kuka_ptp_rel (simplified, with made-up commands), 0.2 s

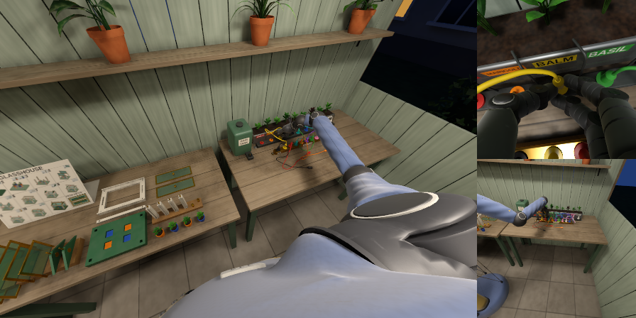R joints 24 46 -4 67 -55 -34 159, 889 -741 918, 55 -2 -83, -23 -96 -13, 0, tips 0 -9 174, 15 18 180, -15 2 174. Torso joints 920. Base. Camera 128 -42 1733, 61 -26 -75, -40 -92 0

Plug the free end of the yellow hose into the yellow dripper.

PTP_REL {A1 -0.19, A2 -0.12, A3 -0.04, A4 -0.28, A5 0.44, A6 0.19, A7 -0.42}
